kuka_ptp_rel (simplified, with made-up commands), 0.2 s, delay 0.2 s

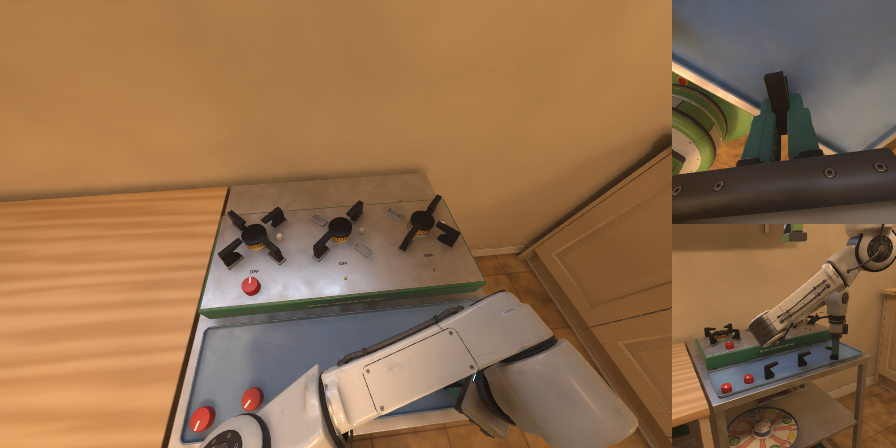R joints 100 -55 -70 138 -52 -103 -121, 549 -12 825, 0 0 -100, 88 -48 0, 13. Torso joints 416. Base. Head 10 54. Camera 514 208 1328, 58 10 -81, 17 -98 0

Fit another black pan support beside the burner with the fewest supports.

PTP_REL {A1 1.04, A2 -1.92, A3 -5.18, A4 -0.64, A5 -4.49, A6 -1.02, A7 1.28}
GRIP(0.0)
SET_torso({t1 0.9})
